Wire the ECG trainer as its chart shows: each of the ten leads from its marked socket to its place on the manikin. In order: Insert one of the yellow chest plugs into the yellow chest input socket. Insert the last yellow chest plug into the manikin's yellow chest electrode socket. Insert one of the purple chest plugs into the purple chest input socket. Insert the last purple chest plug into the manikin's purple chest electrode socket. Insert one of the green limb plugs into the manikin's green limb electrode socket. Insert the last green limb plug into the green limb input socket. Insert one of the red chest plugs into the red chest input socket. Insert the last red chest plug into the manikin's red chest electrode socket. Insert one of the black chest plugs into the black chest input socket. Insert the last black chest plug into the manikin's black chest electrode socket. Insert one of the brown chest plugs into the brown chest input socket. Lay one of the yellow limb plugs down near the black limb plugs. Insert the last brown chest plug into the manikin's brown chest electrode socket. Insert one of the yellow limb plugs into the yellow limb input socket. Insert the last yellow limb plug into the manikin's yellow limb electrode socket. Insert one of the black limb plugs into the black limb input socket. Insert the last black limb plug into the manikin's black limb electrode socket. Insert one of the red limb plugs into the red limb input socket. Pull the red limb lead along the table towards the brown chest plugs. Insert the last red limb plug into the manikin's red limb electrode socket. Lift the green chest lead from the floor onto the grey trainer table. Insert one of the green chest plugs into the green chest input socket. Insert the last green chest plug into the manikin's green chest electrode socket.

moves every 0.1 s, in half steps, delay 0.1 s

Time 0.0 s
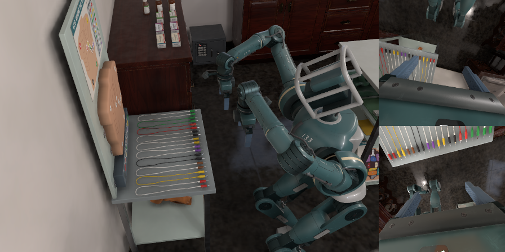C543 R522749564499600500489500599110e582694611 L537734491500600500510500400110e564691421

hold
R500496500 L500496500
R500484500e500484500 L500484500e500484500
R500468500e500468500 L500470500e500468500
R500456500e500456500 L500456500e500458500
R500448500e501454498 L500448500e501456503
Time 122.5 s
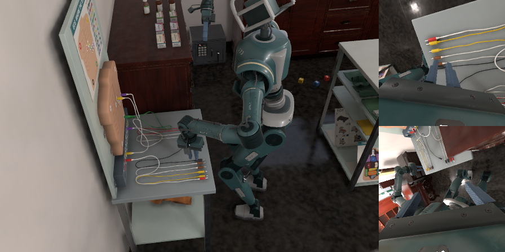C543 R503711644490580441502559580110e567667723 L488795515518598502403518518020e537718476

L514512476477408466500
L512512477472408466521
L509514478468410466500
L506518479461414465500
L504520482457418465500
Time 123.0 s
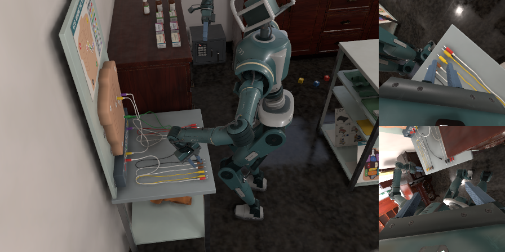C543 R503711644490580441502559580110e567667723 L491798509548588505439537430038e527717478

L502526483453420468500
L501532485451424469500e441504524
L497538487452432471500
L496542491459448480500
L498544495470464485500
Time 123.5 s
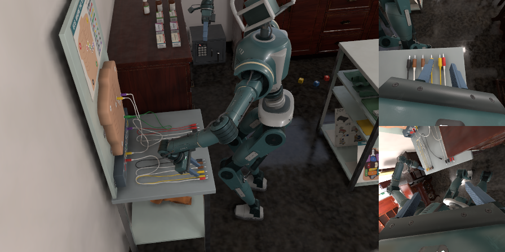C543 R503711644490580441502559580110e567667723 L491806505565576507499510401041e512720485

L499534497486482493500
L500522500
L500510500
hold
hold
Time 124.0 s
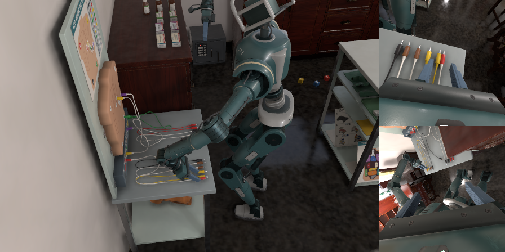C543 R503711644490580441502559580110e567667723 L491812505568573508511500401041e508722488

L505498503511500501460
L512498508521502502500
L521498512537502503500
L526496515546502503500
L523496512541502503500
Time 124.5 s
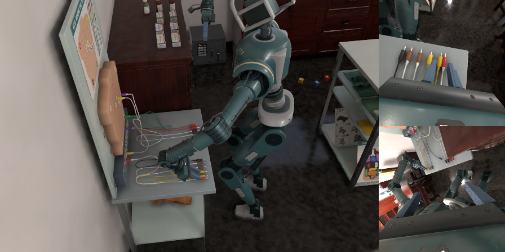C543 R503711644490580441502559580110e567667723 L494812507567571521510520402018e513722485

L515498510530500504500
L508506506514500503500
L504510502
L501510498
L499508497
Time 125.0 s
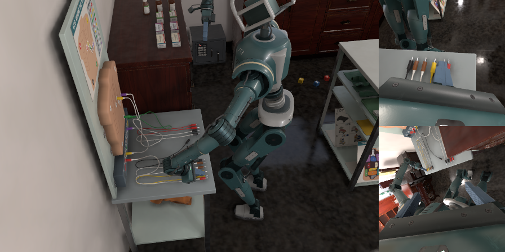C543 R503711644490580441502559580110e567667723 L497813509566567533509537408000e514723484

L500508496
L501506494
L502506487
L502506483
L503506481
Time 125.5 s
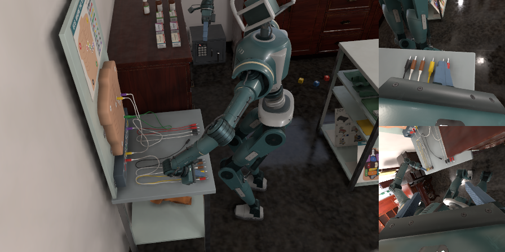C543 R503711644490580441502559580110e567667723 L497814507566567534509537408000e513724485

L504504484
L504496488
L501488498498500499540
L492486498487500498500
L486492493475500496500
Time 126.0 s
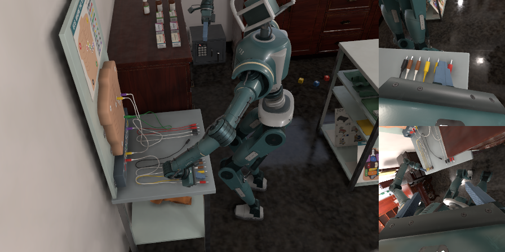C543 R503711644490580441502559580110e567667723 L497812504567568531510534406008e515723484

L479496488460500496500
L476496486453500495500
L480498490462500497500
L488498492474500498500
L496500496487500498500
